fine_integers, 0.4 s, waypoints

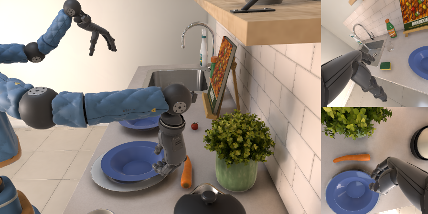R 387 -654 121, 0 79 -62, 0 -62 -79, 15, tips 16 31 124, 25 62 125, 6 62 125, -14 62 121. L 597 -30 311, 0 0 -100, -100 0 0, 96, tips 17 13 122, 29 -106 123, 6 -107 125, -18 -107 121. Camera -41 -1174 558, 59 70 -39, 75 -66 -6
38728,-65447,12105,-22372,-20,4,1464,1634,3105,12383,2486,6194,12465,560,6243,12469,-1392,6188,12052,59680,-2998,31051,22228,-22194,-44,9600,1691,1263,12197,2906,-10599,12348,560,-10692,12459,-1799,-10700,12100

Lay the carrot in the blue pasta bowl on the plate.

39736,-65414,14512,-22367,-20,9,3746,1634,1766,12384,2590,7588,12465,560,7589,12469,-1497,7497,12052,59684,-2990,31049,22228,-22195,-20,9600,1691,1263,12197,2906,-10599,12349,560,-10692,12459,-1799,-10700,12100
